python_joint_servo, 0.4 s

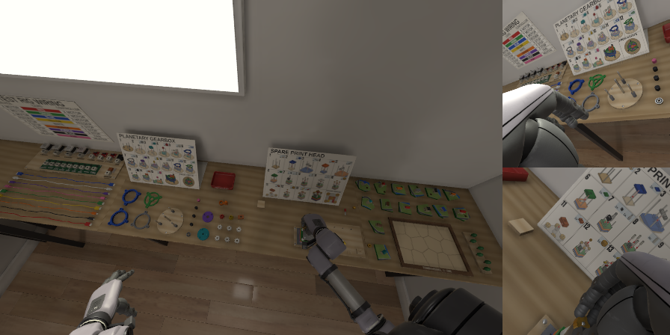R joints -32 9 108 -15 -44 38, 286 -351 104, 0 0 -100, 92 -39 0, 9, tips 14 35 124, 21 59 125, 5 58 125, -12 42 57, -27 39 52. L joints -19 19 133 11 -76 14, 369 320 271, 0 0 -100, -100 0 0, 96, tips 15 12 123, 26 -105 124, 5 -106 125, -16 -106 122, -40 -102 103. Torso joints 762. Base. Head -28 58. Camera 221 -32 961, 47 -25 -85, -47 -88 0
right.servo_j([-0.564, 0.156, 1.889, -0.254, -0.765, 0.655])
right.gripper.move(0.009)
right.move_thumb(0.014, 0.035, 0.124)
right.move_index(0.021, 0.059, 0.125)
right.move_middle(0.005, 0.058, 0.125)
right.move_ring(-0.012, 0.042, 0.057)
right.move_little(-0.027, 0.039, 0.052)
left.servo_j([-0.332, 0.337, 2.328, 0.191, -1.328, 0.236])
left.gripper.move(0.096)
left.move_thumb(0.015, 0.012, 0.123)
left.move_index(0.026, -0.105, 0.124)
left.move_middle(0.005, -0.106, 0.125)
left.move_ring(-0.016, -0.106, 0.122)
left.move_little(-0.040, -0.102, 0.103)
torso.move(0.762)
base.move(0.000, 0.000, 0.000)
head.move(-0.488, 1.013)

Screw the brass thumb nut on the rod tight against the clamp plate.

right.servo_j([-0.513, 0.062, 1.846, -0.479, -0.898, 0.975])
right.gripper.move(0.000)
right.move_thumb(0.018, 0.060, 0.113)
right.move_index(0.020, 0.043, 0.119)
right.move_middle(0.005, 0.046, 0.119)
right.move_ring(-0.012, 0.043, 0.056)
right.move_little(-0.027, 0.040, 0.051)
left.servo_j([-0.332, 0.335, 2.328, 0.191, -1.328, 0.235])
